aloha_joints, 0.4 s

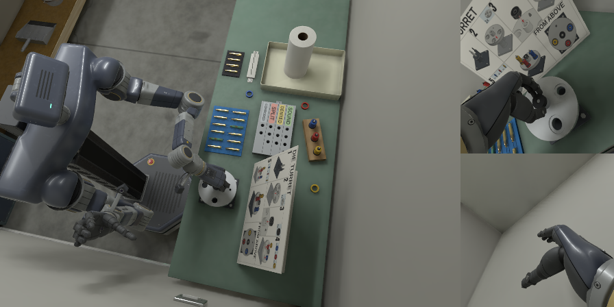R joints 8 29 12 141 1 -12 6, 350 -306 556, 82 -26 50, -52 -1 85, 96, tips 15 -12 123, 21 106 124, 4 106 125, -13 107 122, -28 104 102. L joints 4 61 -64 93 25 -96 58, 500 -51 99, 0 0 -100, -99 15 0, 28, tips 15 -25 125, 24 -67 125, 6 -69 125, -10 -40 66, -21 -39 60. Torso joints 573. Base. Camera 680 -303 1271, -12 32 -94, 98 20 -6
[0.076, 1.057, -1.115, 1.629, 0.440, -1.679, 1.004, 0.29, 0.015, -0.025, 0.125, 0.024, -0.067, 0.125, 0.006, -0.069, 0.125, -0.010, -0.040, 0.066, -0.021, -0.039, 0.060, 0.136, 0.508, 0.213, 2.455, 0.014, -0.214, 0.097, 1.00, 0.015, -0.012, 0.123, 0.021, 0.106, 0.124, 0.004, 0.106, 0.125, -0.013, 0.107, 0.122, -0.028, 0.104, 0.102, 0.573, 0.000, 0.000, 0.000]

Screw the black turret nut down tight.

[0.261, 1.066, -1.089, 1.570, 0.928, -1.351, 0.127, 0.13, 0.016, -0.040, 0.120, 0.023, -0.060, 0.123, 0.006, -0.062, 0.123, -0.010, -0.040, 0.060, -0.020, -0.040, 0.055, 0.137, 0.507, 0.212, 2.455, 0.015, -0.213, 0.097, 1.00, 0.015, -0.012, 0.123, 0.021, 0.106, 0.124, 0.004, 0.106, 0.125, -0.013, 0.107, 0.122, -0.028, 0.104, 0.102, 0.573, 0.000, 0.000, 0.000]
